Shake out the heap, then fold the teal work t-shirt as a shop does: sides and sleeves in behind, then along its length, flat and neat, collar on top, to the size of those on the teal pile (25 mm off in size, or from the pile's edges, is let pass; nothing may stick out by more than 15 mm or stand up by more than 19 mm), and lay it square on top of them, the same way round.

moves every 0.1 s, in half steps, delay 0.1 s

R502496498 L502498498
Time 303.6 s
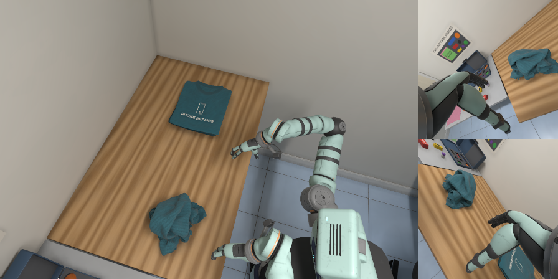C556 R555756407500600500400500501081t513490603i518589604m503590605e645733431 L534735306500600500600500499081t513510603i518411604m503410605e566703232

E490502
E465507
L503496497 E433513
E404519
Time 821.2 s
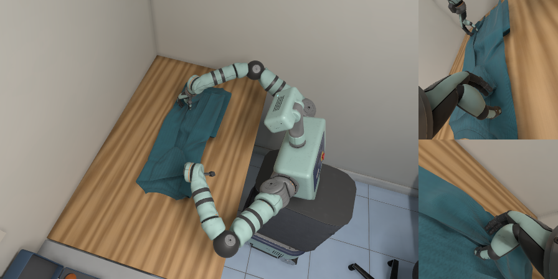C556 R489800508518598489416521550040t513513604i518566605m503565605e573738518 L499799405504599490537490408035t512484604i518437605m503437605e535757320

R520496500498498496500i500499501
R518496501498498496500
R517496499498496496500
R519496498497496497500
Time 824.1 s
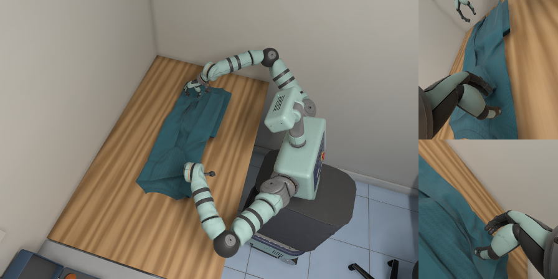C556 R498784515505600499403505523039t513513604i518565605m503565605e590731532 L499799405504599490537490408035t512484604i518437605m503437605e535757320

R486498487
R470498471
R463498464
R465496465
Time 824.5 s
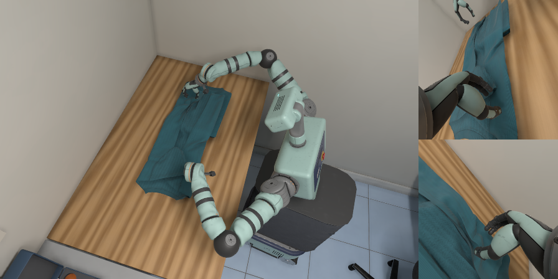C556 R493784511506600499403506523039t513513604i518565605m503565605e584732527 L499799405504599490537490408035t512484604i518437605m503437605e535757320

R482496479
R498496494
hold
hold
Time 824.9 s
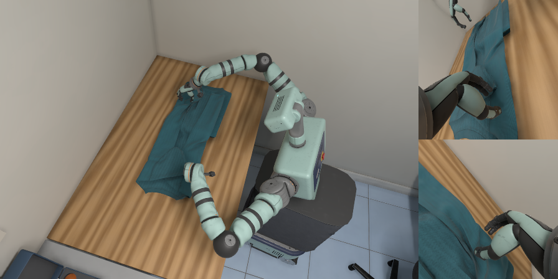C556 R489784507505600499403505523039t513513604i518565605m503565605e581732524 L499799405504599490537490408035t512484604i518437605m503437605e535757320

R512518503502502510500t500502500i500498500m500498500
R519540505505506517500t500504500m500499500
R524546505506508519500t500502500m500498500e517496514
R523542503503506518500t500502500i500499500e513496510
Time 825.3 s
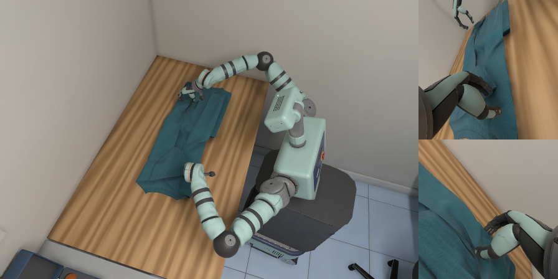C556 R491790507497600502404496526036t513515604i518564605m503564605e585731527 L499799405504599490537490408035t512484604i518437605m503437605e535757320

R516524502500502511500t501510498i500494499m500496499
Rt500501500i500499500m500499500
Rt500507499i500495500m500497500
Rt499497501i500500501m500499501
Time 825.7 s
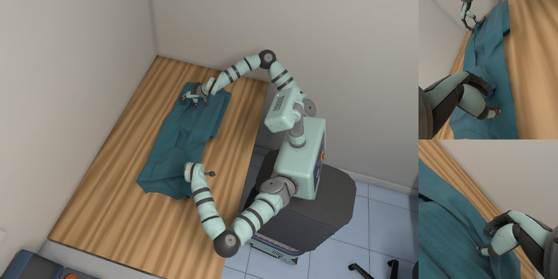C556 R493795508490599503405490528028t513520604i518561605m504562605e586731528 L499799405504599490537490408035t512484604i518437605m503437605e535757320

R504498500t500504500i500497500m500498500
R504504500t500497501i500501500m499500500
R504510500m500501500
R504514500i500502500m500501500
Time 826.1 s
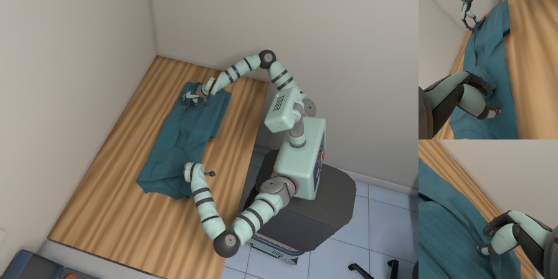C556 R493796508490599503405490528026t513521604i518559605m503560605e586732529 L499799405504599490537490408035t512484604i518437605m503437605e535757320

R504514500
R504514500
R504512500
R504506498
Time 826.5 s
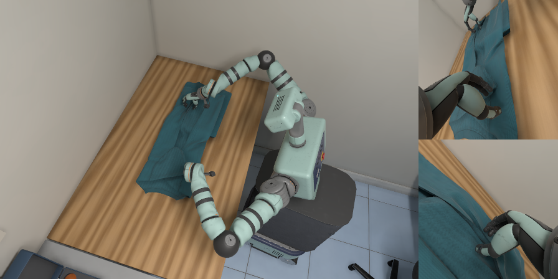C556 R494800508490599503405490528030t513519605i518561605m503561605e585733529 L499799405504599490537490408035t512484604i518437605m503437605e535757320

hold
hold
hold
R501498502t500501500
R499498503500500496500t500509498i500496499m500497499
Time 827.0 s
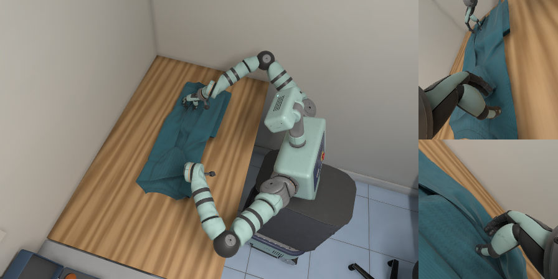C556 R494801508490599503405490528030t513519605i518561605m503561605e585733529 L499799405504599490537490408035t512484604i518437605m503437605e535757320

R501498502499500494500t501517496i500491498m500495499
R500496500498500496500t502521494i500487497m500493498
R498496501498500496500m500494499
R501496502498500494500t499491503i500504502m500500501
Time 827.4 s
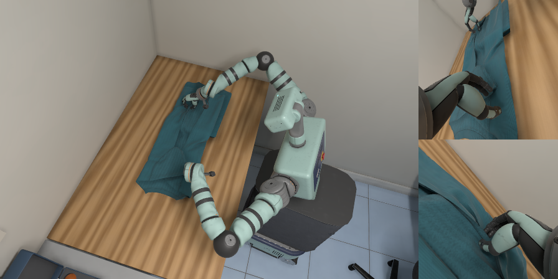C556 R493801508494600502404494528004t514536601i518550603m503555604e584734528 L499799405504599490537490408035t512484604i518437605m503437605e535757320

R501496502t498489504i500502502m500498501
R501496502499500498500t499493503i500503502m500501501
R499496503t501508498i500495499m500497500
Rt501512497i499493498m500497499
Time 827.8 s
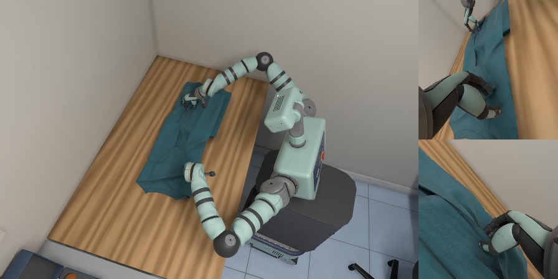C556 R493801508497600501404497528013t513528604i518553605m503554605e583734528 L499799405504599490537490408035t512484604i518437605m503437605e535757320

R500496500t500499501i500499500m500499500
R500496500t499498502i500499501m500496501
R501496502t499498502
R501496502t500502501i500497501m500496501
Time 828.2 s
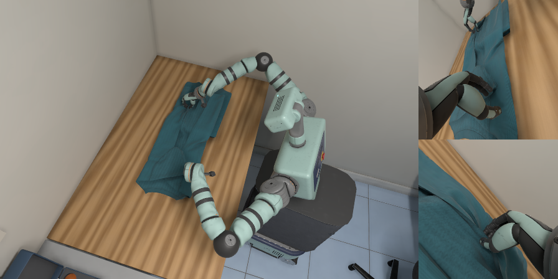C556 R492800508497600501404497528006t513532604i518550605m503551605e583734528 L499799405504599490537490408035t512484604i518437605m503437605e535757320

Rt500504500i500496500m500494500
Rt500505500i500495500m500494500
Rt500505500i500494500m500494500
Rt500506499i500494499m500493499
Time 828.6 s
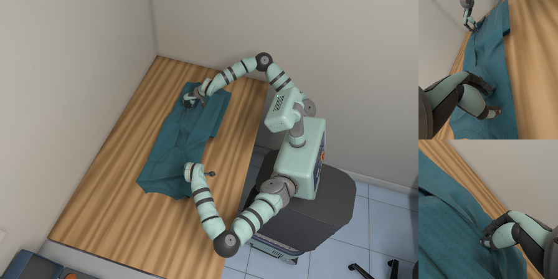C556 R492800508497600501404497528000t513533605i518547606m503546606e583734528 L499799405504599490537490408035t512484604i518437605m503437605e535757320

Rt500506499i500492498m500492499
Rt500509498m501496498
Rt501518494i499488496m501493496
Rt502527490i498484493m501491494
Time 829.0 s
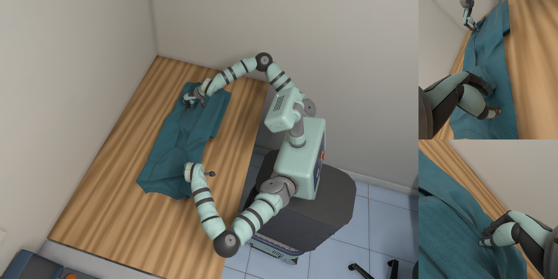C556 R492800508497600501404496528000t513532606i519545606m503543607e583734528 L499799405504599490537490408035t512484604i518437605m503437605e535757320

Rt502529489i497482492m501488494
hold
R504496500501500502500t504528489
R506492499502500506500
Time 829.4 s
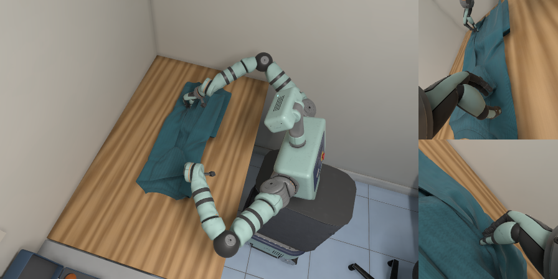C556 R492800508496600501404496528000t512534606i518545606m501544608e583734528 L499799405504599490537490408035t512484604i518437605m503437605e535757320

R508490499502500506500
R508490499501500506500
R508492499501500508500
R511494500502500510500
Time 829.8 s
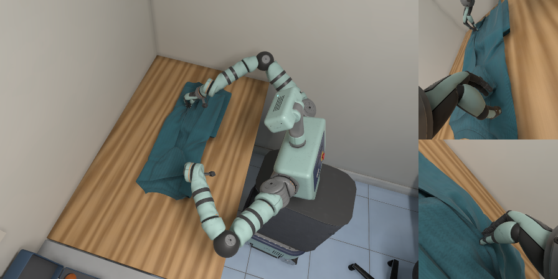C556 R492799508492600502404491528000t512534606i518545606m501544608e585733529 L499799405504599490537490408035t512484604i518437605m503437605e535757320

R514496498504500509500
R514496496504500509500
R514494496502500510500e505496502
R514496496502500510500
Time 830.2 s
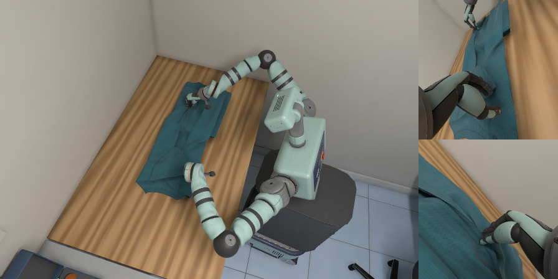C556 R494798508485599505405484528000t512534606i518545606m501544608e587732530 L499799405504599490537490408035t512484604i518437605m503437605e535757320

R510496498501500508500
hold
hold
R503498501
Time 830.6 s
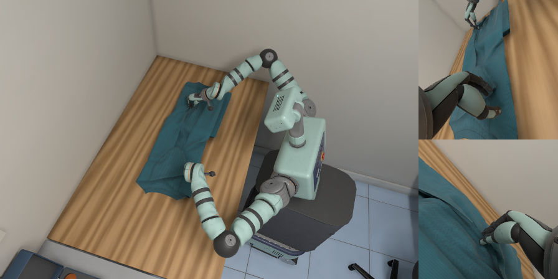C556 R495798507480598506406479527000t512534606i518545606m501544608e588732531 L499799405504599490537490408035t512484604i518437605m503437605e535757320

R503498501
R497500503499502494500
R491500504497502488500
R487498506497500488500
R487500506497500488500
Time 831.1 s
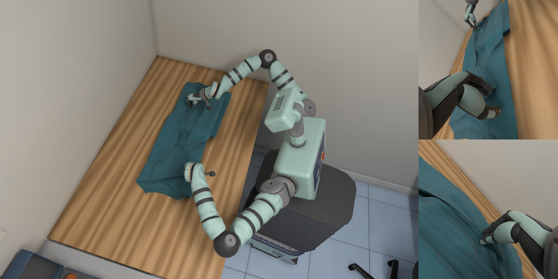C556 R494799508486599505405485528000t512534606i518545606m501544608e586732529 L499799405504599490537490408035t512484604i518437605m503437605e535757320

R489500505495500489500
R490500502496500491500
R491500504499500492500
R491500504499500492500
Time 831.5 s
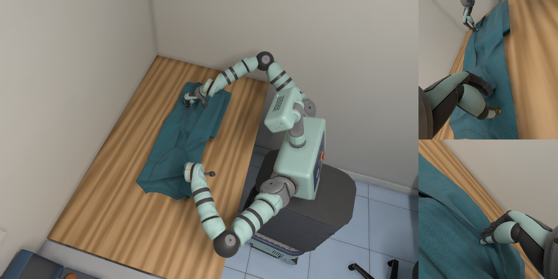C556 R491799508494600502404494528000t512534606i518545606m501544607e583733527 L499799405504599490537490408035t512484604i518437605m503437605e535757320

R491500504497500493500
R491502504497500493500
hold
hold
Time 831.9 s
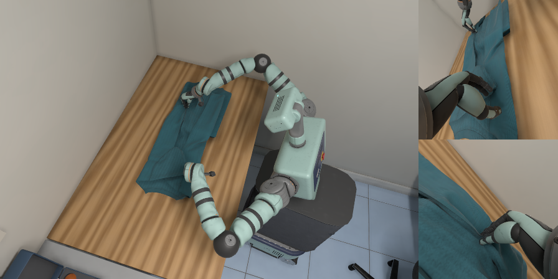C556 R489800509500600500404500528000t512534606i518545606m501544607e580736525 L499799405504599490537490408035t512484604i518437605m503437605e535757320

hold
hold
R503498501498500496500
R503498501496500491500t503524491i498483493m503490495
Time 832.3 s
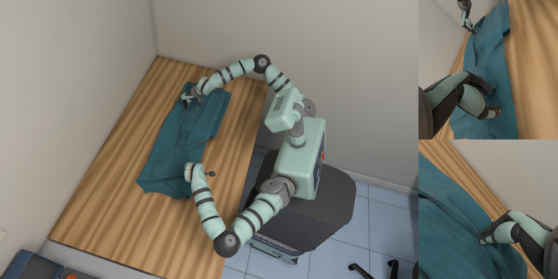C556 R489800509500600500404500528000t512534606i518545606m501544607e580736525 L499799405504599490537490408035t512484604i518437605m503437605e535757320

R504498500497500488500t501512496i499492497m502496497e486508488
R504496500498500490500t500505498i499495498m501497497
R506496499498500490500t500498498i499502499m500503497
R506498499496500491500t500502498i500499499m500499498
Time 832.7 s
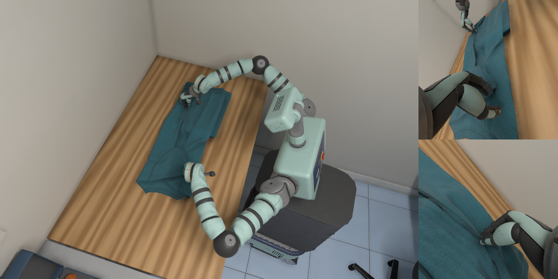C556 R489800509509600498404509528000t512533606i518545606m503544607e579736524 L499799405504599490537490408035t512484604i518437605m503437605e535757320

R504496500496500491500t501497498i500503499m501504499
R506496499498500490500t501498499i500502499
R506496499498500490500t501492498i500508498m500508499
R506496499496500491500t500490500i500510500m500510500
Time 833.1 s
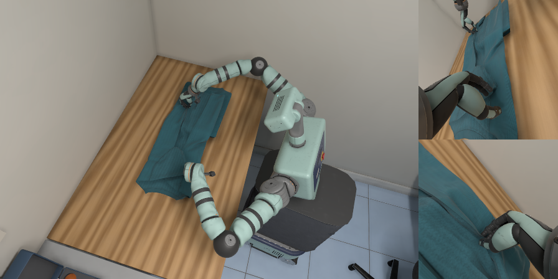C556 R490800509516599496405517528004t513531604i518547605m504548605e577738523 L499799405504599490537490408035t512484604i518437605m503437605e535757320

R506496499498500494500
hold
hold
hold
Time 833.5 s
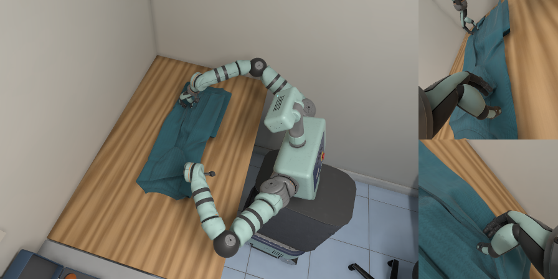C556 R491800508520598494406521528023t513522604i518557605m504557605e576738522 L499799405504599490537490408035t512484604i518437605m503437605e535757320

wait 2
R506498499499500498500
R513496499498500496500
R514496498
R514496496499500498500
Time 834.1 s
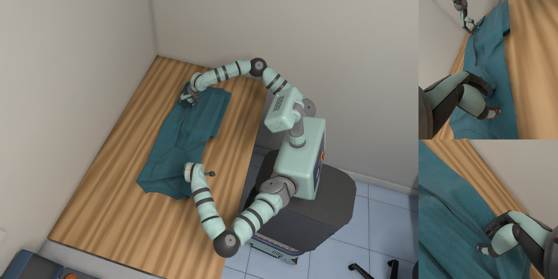C556 R492800508521597494406522528023t513521604i518557605m504557605e577738523 L499799405504599490537490408035t512484604i518437605m503437605e535757320

R514498496498500496500
R514498496498500496500
R514496498500500496500
R513496499500500496500
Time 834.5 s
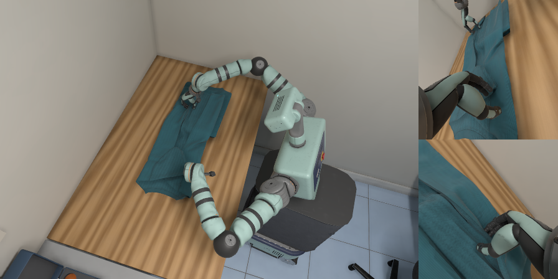C556 R494800507524597493407525527023t513521604i518557605m504557605e578737523 L499799405504599490537490408035t512484604i518437605m503437605e535757320

R512496497498500496500
R514496496
R511496500499500498500
hold
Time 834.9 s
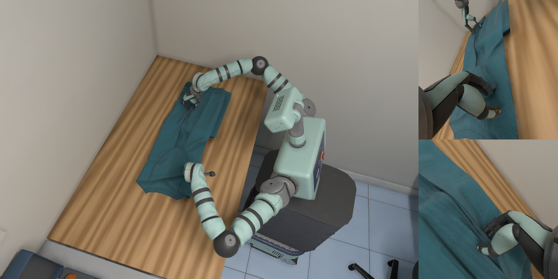C556 R497800507526596493408527527023t513521604i518557605m504557605e578737524 L499799405504599490537490408035t512484604i518437605m503437605e535757320

hold
R502498499
hold
R503494501498500496500
R503490501497500493500
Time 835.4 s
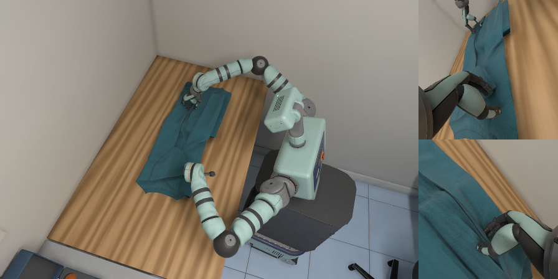C556 R497800507527596492408528527023t513521604i518557605m504557605e578737523 L499799405504599490537490408035t512484604i518437605m503437605e535757320

R503488501497500493500
R504490500499500492500
R510490498
R518492497
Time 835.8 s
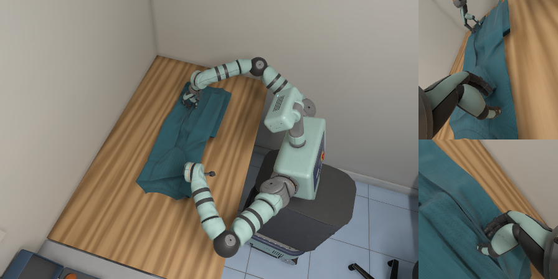C556 R497798507533594491410534527023t513521604i518557605m504557605e577737522 L499799405504599490537490408035t512484604i518437605m503437605e535757320

R521496498
R516502497
hold
hold
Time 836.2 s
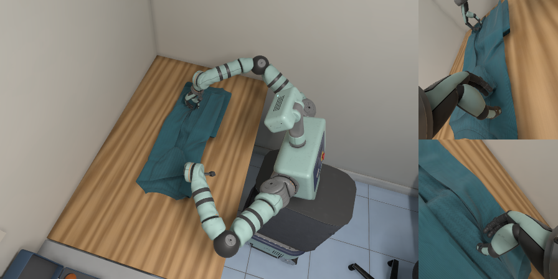C556 R500798506533594491410534527023t513521604i518557605m504557605e579736524 L499799405504599490537490408035t512484604i518437605m503437605e535757320

hold
hold
R504500500
R506504499
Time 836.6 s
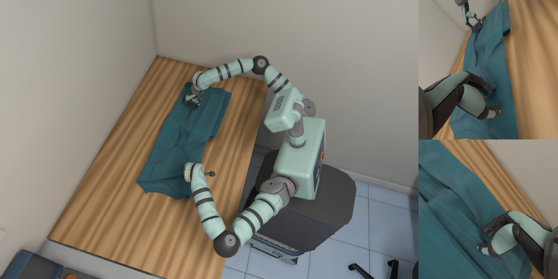C556 R500798506533594491410534527023t513521604i518557605m504557605e578736524 L499799405504599490537490408035t512484604i518437605m503437605e535757320

R504506500
R504506500
R504504500
R504504500e496502495
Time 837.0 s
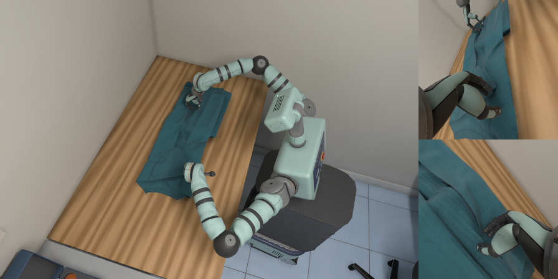C556 R501800506533594491410534527023t513521604i518557605m504557605e579737524 L499799405504599490537490408035t512484604i518437605m503437605e535757320

hold
hold
hold
hold
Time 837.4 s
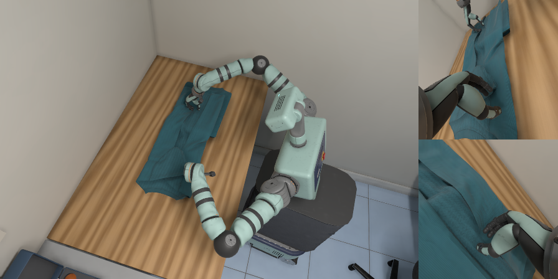C556 R501801506533594491410534527023t513521604i518557605m504557605e578736524 L499799405504599490537490408035t512484604i518437605m503437605e535757320

Ri500499501
Rm500500501
R504492500
R503486501
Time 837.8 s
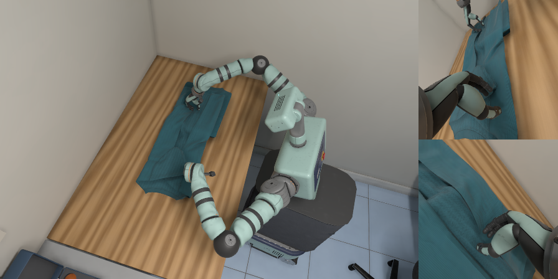C556 R501800506533594491410534527023t513521604i518556606m504557606e579736524 L499799405504599490537490408035t512484604i518437605m503437605e535757320

R503480501
R503476501
R503476501i500501499
R504478500i500502499m500501499
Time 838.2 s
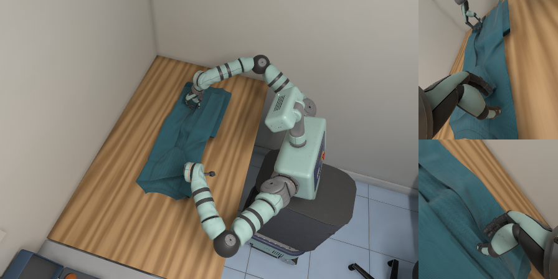C556 R501796506533594491410534527022t513521604i518556606m504557606e579734523 L499799405504599490537490408035t512484604i518437605m503437605e535757320

R503474507501500506500t500498501i500503500m500502500
R502468519504500514500i500502500
R500464526506500519500t500497500i500503500m500503500
R500462526505500522500t500499500i500501500m500501500
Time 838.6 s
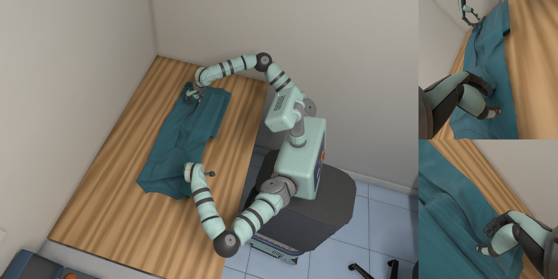C556 R500790509524597493407525528027t513519605i518559605m504559606e583731526 L499799405504599490537490408035t512484604i518437605m503437605e535757320

R500462526505500522500t500496500i500504500m500504500
R500464526506500519500
R502474519506500513500i500503500
hold
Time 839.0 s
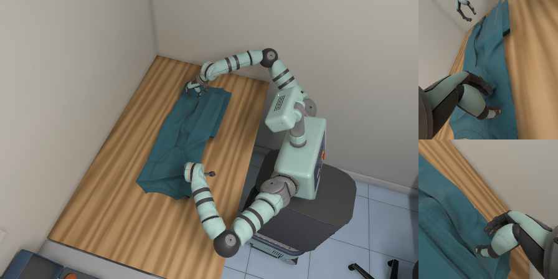C556 R499784514511599497405512528033t513516605i518562605m503562606e588729529 L499799405504599490537490408035t512484604i518437605m503437605e535757320

hold
R490498491
R478496484t500498500i500502500m500502500
R473496479t500495500i500505500m500505500
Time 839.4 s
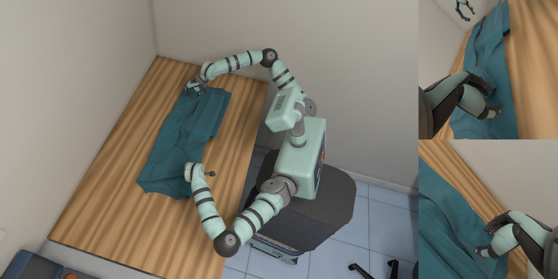C556 R496783513510599497405511528035t513515605i518563605m503563606e586729528 L499799405504599490537490408035t512484604i518437605m503437605e535757320

R473498479t500498500i500502500m500502500
R474498481t500495500i500505500m500505500e468510470
R477498482e470510471
R486496488e479510481
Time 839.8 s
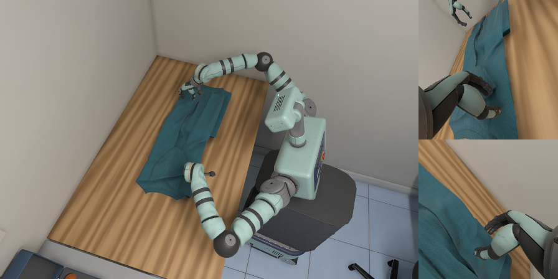C556 R490783508511599497405511528045t512511605i518569605m503569606e580731522 L499799405504599490537490408035t512484604i518437605m503437605e535757320

R498496496
hold
hold
hold
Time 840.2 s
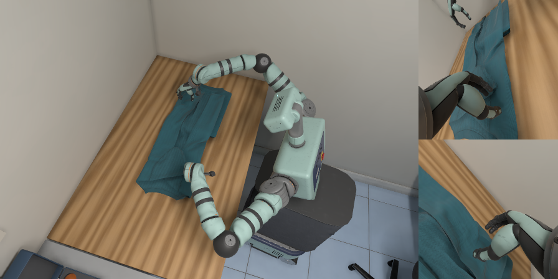C556 R489783508510599497405511528048t512509605i518570605m503570606e580731521 L499799405504599491537490408035t512484604i518437605m503437605e535758320

hold
R491500489t500497500i500502500m500502500
R482500477t500498500
R480500474t500496500i500504500m500504500
